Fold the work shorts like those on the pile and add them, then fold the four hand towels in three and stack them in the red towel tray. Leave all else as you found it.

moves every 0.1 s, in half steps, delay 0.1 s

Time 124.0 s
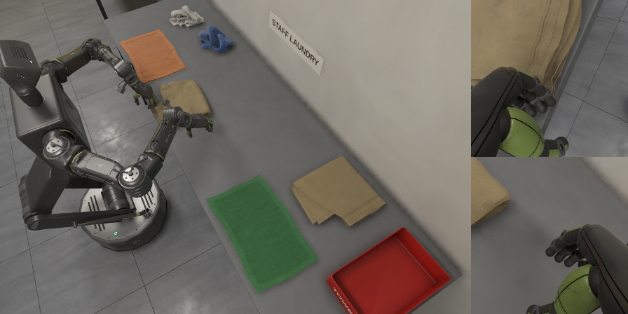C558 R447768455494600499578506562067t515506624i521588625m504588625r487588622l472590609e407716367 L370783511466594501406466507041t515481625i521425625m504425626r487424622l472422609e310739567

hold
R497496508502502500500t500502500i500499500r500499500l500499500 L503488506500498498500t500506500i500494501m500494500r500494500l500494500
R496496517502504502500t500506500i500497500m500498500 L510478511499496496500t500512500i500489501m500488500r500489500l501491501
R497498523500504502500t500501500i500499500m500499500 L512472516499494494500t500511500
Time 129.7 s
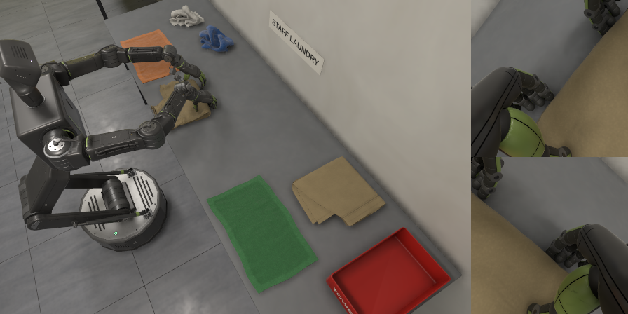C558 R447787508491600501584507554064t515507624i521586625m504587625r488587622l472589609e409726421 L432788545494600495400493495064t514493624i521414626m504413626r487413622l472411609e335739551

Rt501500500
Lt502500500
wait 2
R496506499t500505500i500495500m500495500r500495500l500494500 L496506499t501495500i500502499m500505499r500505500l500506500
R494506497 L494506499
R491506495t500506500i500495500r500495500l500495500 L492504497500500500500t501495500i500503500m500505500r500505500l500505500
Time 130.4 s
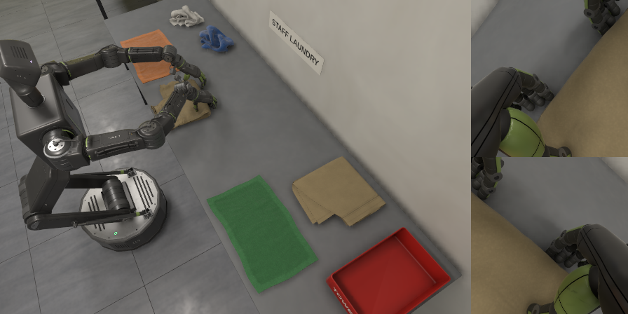C558 R447787508491600501584507554061t515508624i521584625m504585625r488585622l472585609e409726421 L432788545493600495400493495061t514492624i521415625m504416625r487416622l472415609e335739551

R493506495t501505500i500495500m500495500r500495500l500495500 L492504497t501494500i500505500m500505500r500505500l500505500
R493506495t501505500i500495500m500495500r500495500l500494500 L492506499i500505500m500505500r500505500l500505500
R493506495498500500500t501505500i500495500m500495500r500495500 L492504499500500500500t501495500i500505500m500505500r500505500l500505500
R493506495i500495500m500495500r500495500l500495500 L492504499t501495500i500505500m500505500r500505500l500505500
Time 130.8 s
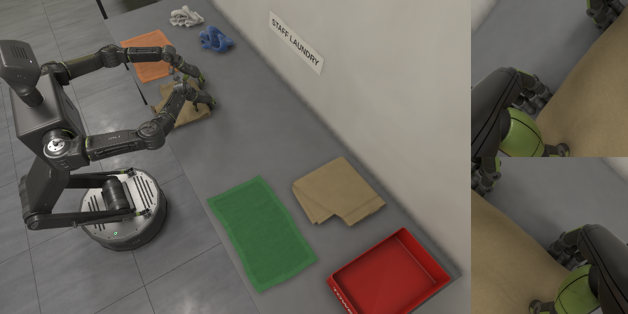C558 R446787508491600501584507554050t514513624i521578625m504578625r488579622l472578609e410726420 L431788545493600495400493495051t514487624i521420625m504422625r487422622l472421609e334739552

R493504495t500505500i500495500m500495500r500495500l500494500 L492506499500500502500t501495500i500505500m500504500r500505500l500505500
R493504495500500500500i500495500m500495500r500495500 L492506499i500505500m500505500r500505500l500505500
R493506495500500502500t500504501i500495500m500495500r500495500l501495500 L492506497500500502500t501496501i500505500m500504500r500505500l500505500
R493506495t501504501i500495500m500495500r500495500l501495500 L492506499t501496501i500505500m500504500r500505500l500505500
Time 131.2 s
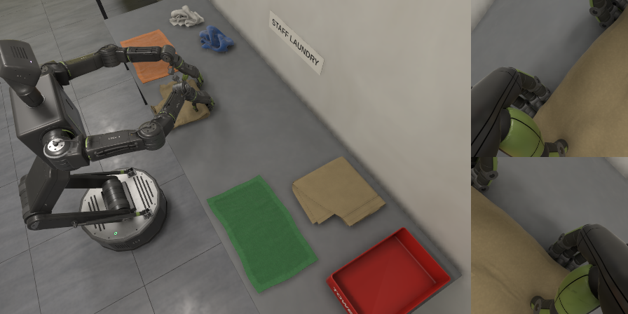C558 R445787507490599500583508554041t514517624i521574625m504573625r488573622l472572609e410725420 L430788545492600495401491495041t514483624i521425625m504428625r487428622l472427609e334739552

R493506495498500502500t501504501i500494500m500495500r500495500l500495500 L492506499498500502500t501496501i500505500m500504500r500505500l500505500
R493506495t501505500i500494500m500495500r500495500l500495500 L490506499499500504500t501495500i500506500m500504500r500505500l500505500
R491506495498500502500t500505500i500494500m500495500r500495500l500495500 L490506499t501495500i500506500m499504500r500505500l500505500
R491508493t500506500i500493500m500495500r500495500l500495500 L490508499501500504500t501494500i500507500m499505500r500505500l501505500
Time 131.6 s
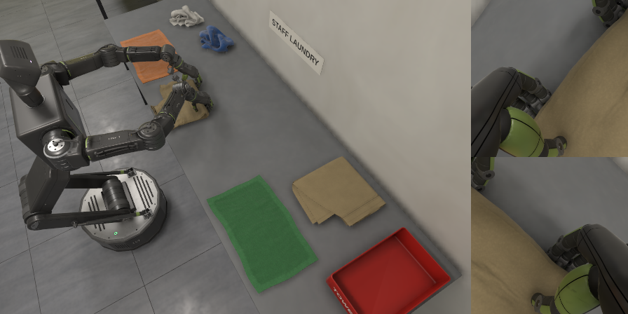C558 R444787506488599499583510554033t515521624i521569626m504568625r488567622l472566609e410725419 L428788545489599494401489495033t514479624i521429626m504432625r487434622l472433609e334739553

R493506493498500502500i500493499m500494500r500494500l500495500 L490506499501500504500i500508499m500505500r500505500l501505500
R493506493t500505500i500492499m500494500r500494500l500495500 L490506499501500504500t501494500i500509499m500505500r500505500l500505500
R493506495496500503500t500506500i500491499m500493499r500494500l500495500 L490508501501500504500t501493500i500509499m500506500r500505500l500505500
R493506493496500503500t500502500m500493499r500494499l500495500 L490506501501500506500t501497499i499503499r500506500l500505500
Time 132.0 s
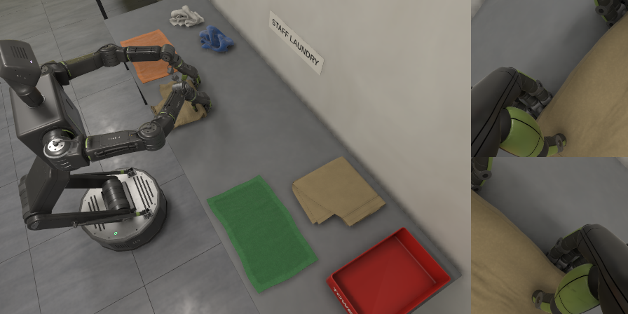C558 R443787506486599498583513554026t515524625i522565626m504564626r488561622l472560609e410725419 L427788545487599494401487495026t514476625i522434626m504436626r487440622l472440609e334738552

R493506493496500503500i499492499m500493499r500493499l500495500 L488506502501500506500m500506499r500506500l500505500
R495506493498500502500i499497499m500493499r500493499l500495500 L490508503501500504500t500498499m500507499r500506500l500505500
Rm500492499r500494500l500495500 L492506503m500507499r500507499l500505500
Rm500492499r500494500l500495500 L494506503500500502500t499498500i500501500m500506500r500507499l500505500
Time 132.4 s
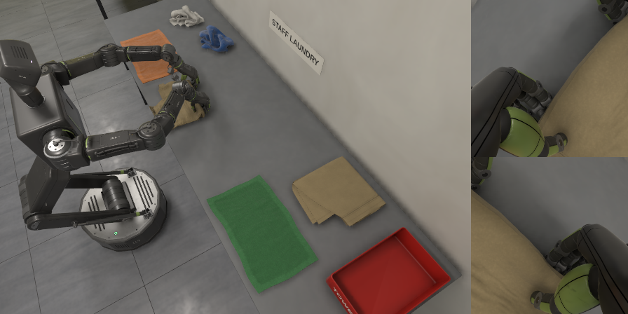C558 R442787505484599497583515554024t516522625i521561626m504559627r487556622l472555609e410725419 L426788544484599494401484495024t516477624i521434626m504440626r487445622l472445609e334738552

R497508496m500492498r500494500l501496500 Lm500507499r500507499l500505500
Rm500492498r500494499 Lm501507499
Rt499518496i500492497m500494497r500499499l500502500 L494508503m501507499
Rt501530491i499485495m501492495 Lm500507499
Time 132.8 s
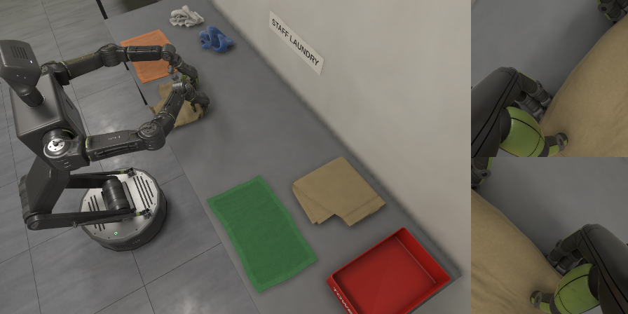C558 R442787505484599497583515554021t517522625i521561626m504554627r487549622l473550609e410725419 L426788545484598494402483496022t516477625i521435626m504446626r487452622l472451609e334738552

Rt502539486i499481493m501490494l500502500 Lt499495500i500501500m500505499r501499500l500499500
Lt500483497i500508498m500505497r501496500l500495500
Rm501490495r501499500l500499500 Lt501470492i500514496m501509495
Rt502532487i499484493m501489495r501498500l500498500 Lt502462485i499518493m501512493r500499500l500497500
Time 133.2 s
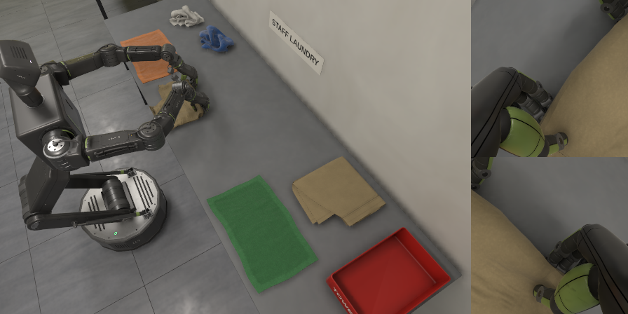C558 R441787505484599497582515554009t517530624i521557625m504553626r487551622l472552609e410725419 L426788545483598494402483496016t517474625i521438625m503447627r488450622l472449609e335738552

Rt502533487i499483493m501488495r500497500 Li499515494l501500500
Rl500498500 Lt502467486i499515494m502514493r500502500l500502500
Rt502533486i499482493m500487494r500497499 Li500514495
Rl500498500 Lt502468487i500515495r500502499l500502500
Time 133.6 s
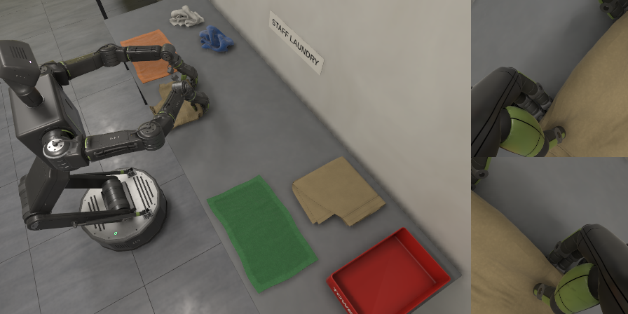C558 R441787505484599497582515555009t517531624i521557625m505553626r487550623l472550610e410725419 L426788544483598494402483496009t517469624i520441624m502447627r487449622l472448609e335738552

Rt502533486i499481493m501486494 Lm503515493r500502499
Rt502534486 Lt502467486i499516494r500503499
Ri497481492 Ll500501500
Rt500536485i493483493m497486493 Lt502466486i499516494m503515493l500501500
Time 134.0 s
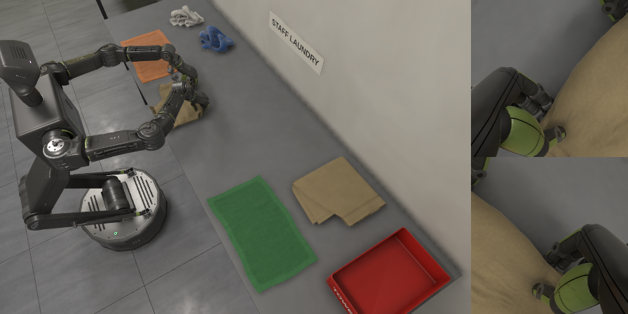C558 R442787505484599497583515554008t519530624i526554625m508552627r487549622l472549610e410725419 L426788545483598494402483496009t517469624i521442625m502447627r487450622l472450609e335738552

hold
Ri497482492
Ri502481492m501486493 Lt501466485i500517493
Rt502535485
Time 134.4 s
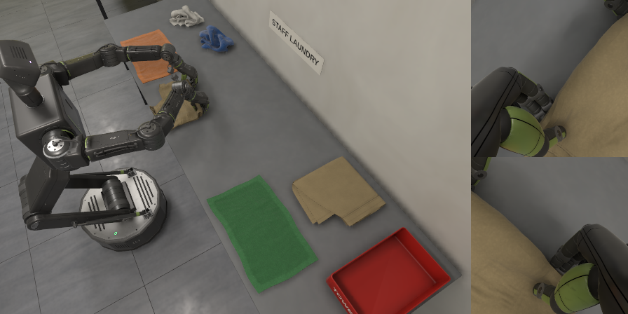C558 R441787506484599497582515555006t517531624i516554625m503551627r487548622l472549610e410725420 L426788545483598494402483496009t518468624i520442625m504447628r487451622l472451609e335738552

hold
Rt500536484i497481491 Lt501465485
Ri495481492
R498506498 L496506499
R496498499 L496498499
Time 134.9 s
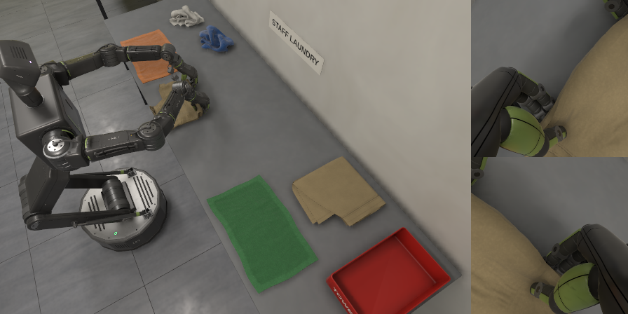C558 R442787505484599497583515554006t521531625i524554626m503549626r487548622l472549610e410725419 L426788545483598494402483496009t518469624i522443625m505447628r487451622l472451609e335738552

R495486497t498538484 L495484497
R494470497 L495468495
R491454495 L491454493
R489440491501500496500 L489440491499500496500
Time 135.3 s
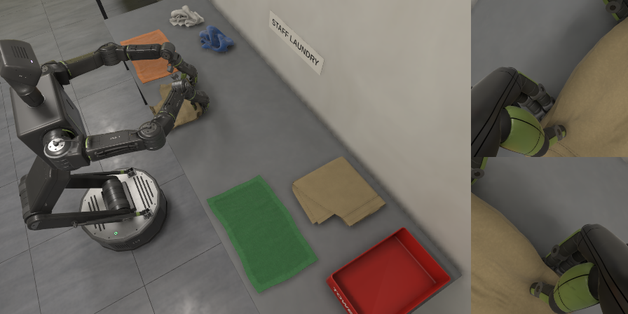C558 R442784505484599496583516554005t521531625i525553626m503549626r487548622l472549610e410724418 L426785544483598494402483496007t518467624i522443625m505448628r487451622l472451609e334736553

R484434490503500494500i494481491 L484434488499500492500
R478434489505500491500t498538483e505466475 L478432487501498490500
R476440487505500491500e503466475 L474438485501498492500
R476450487505500491500e501472480 L476448485501500492500e480484519
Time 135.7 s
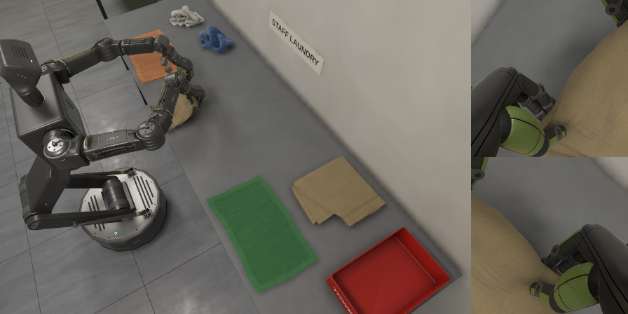C558 R438769503489599499583509554005t521531625i525553626m503549626r487548622l472549610e412715412 L422769542489599495401489495007t518467624i522443625m505448628r487451622l472451609e329731558

R478464487503500494500 L478464485499500496500e482488515
R485464492503500494500 L484464490499500496500e489490508
R489482491 L487482492500500498500e493498505
hold
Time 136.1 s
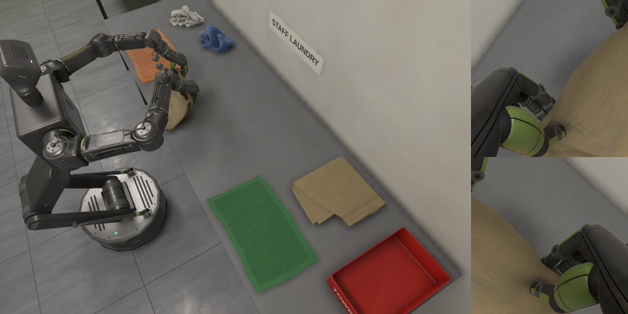C558 R434762501495600502584504554005t521531625i525553626m503549627r487548622l472549610e412711409 L418762540493600495400493495007t518467624i522443625m505447628r487451622l472451609e325729561

L498496498
R498496498
hold
hold
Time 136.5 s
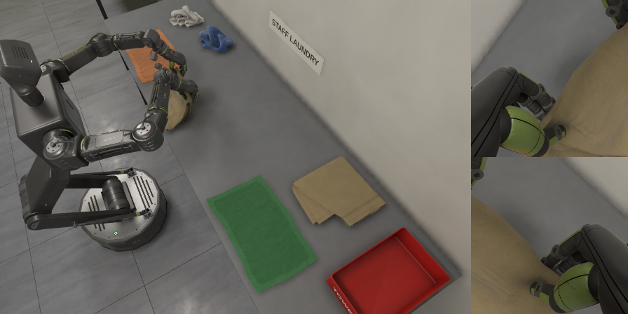C558 R434761501494600502584504554005t521531625i525553626m503549627r487548622l472549610e412711409 L418761540493600495400493495007t518467624i522443625m505447628r487451622l472451609e325729561

R494486497 L495486497
R487476494 L491476495
R484472490 L489470493
R484472490 L489470493
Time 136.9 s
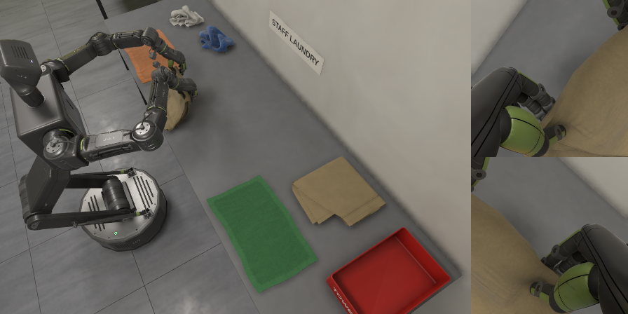C558 R432758500494600502584504554005t521531625i525553626m503549627r487548622l472549610e412710408 L417758539493600495400493495007t518467624i522443625m505447628r487451622l472451609e325728561

R484468490 L491468493
R484464490 L489466493
R484462490 L487462492
R482462490 L486460490
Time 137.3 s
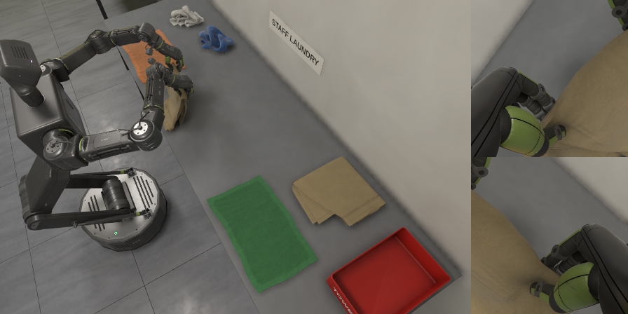C558 R429751498494600502584504554005t521531625i525553626m503549627r487548622l472549610e411706406 L415751538493600495400493495007t518467624i522443625m505447628r487451622l472451609e325725562

R482456490 L484456490
R482454490 L482452490
R486452490e494470499 L481450491
R489448491 L480448489500498500500
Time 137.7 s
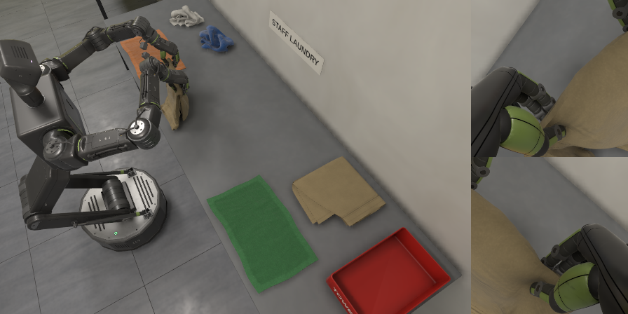C558 R426741496494600502584504554005t521531625i525553626m503549627r487548622l472549610e410701405 L411741536493600495400493495007t518467624i522443625m505447628r487451622l472451609e324720562

R495444493500496500500 L480448485498496500500
R503446490500490498500 L481446478496494501500
R517444475498486498500 L489442461494490499500
R529442460495482497500 L496440442492486499500
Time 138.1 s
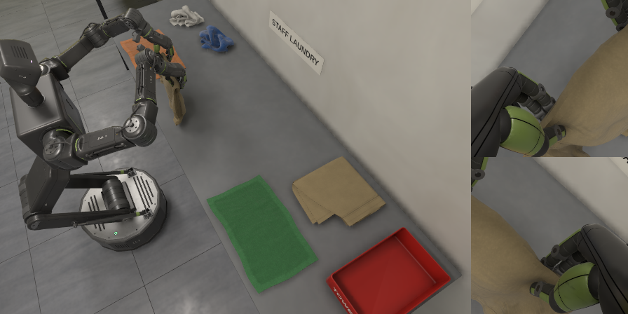C558 R426731495495600501581503558005t522531625i525553626m503549627r487548622l472549610e410697404 L408731533494599492401493491007t518467624i522443625m505447628r487451622l472451609e324716562

R535450449497480496500 L500452429492484501500e529464476
R539464444497480496500 L503464423492482499500
R538476442495478497500 L505478419490482499500
R536486442495478497500 L505486417490484499500
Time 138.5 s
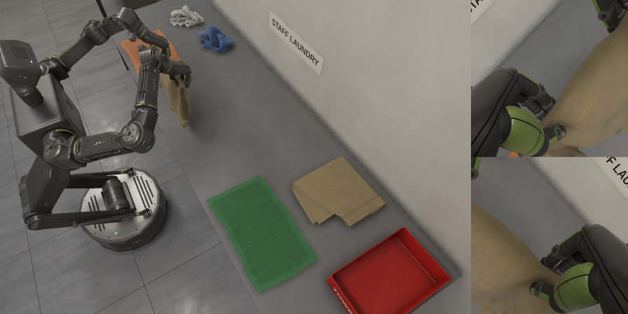C558 R435722482498600497570504571005t522531625i525553626m503549627r487548622l472549610e409696394 L409722515496599484403492478007t518467624i522443625m505447628r487451622l472451609e332709556

R536490442495478497500e498508456 L506490414490484499500
R534492441495478497500e496508456 L508492410490482499500
R532492441497478496500e496510460 L506494410490482499500
R530496443495478497500 L506496412490482499500
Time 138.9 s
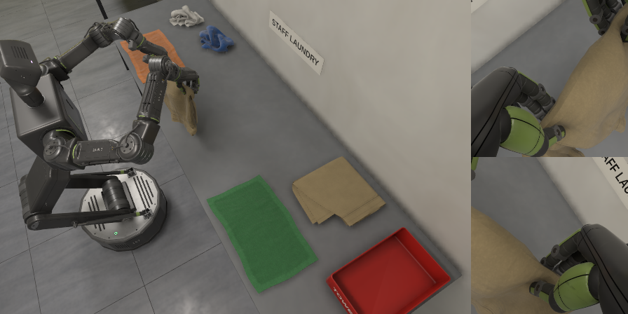C558 R444721469501600494558504582005t522531625i525553626m503549627r487548622l472549610e409698384 L411721495499597477406491466007t517467624i522443625m505447628r487451622l472451609e341706547

R527496446495480497500 L506496414490484499500e530474455
R523498450495480497500 L505498419492484499500e524466456
R522498455495480497500 L503496423492484499500e526476452
R520498457495480497500 L502498425490484499500e529486447
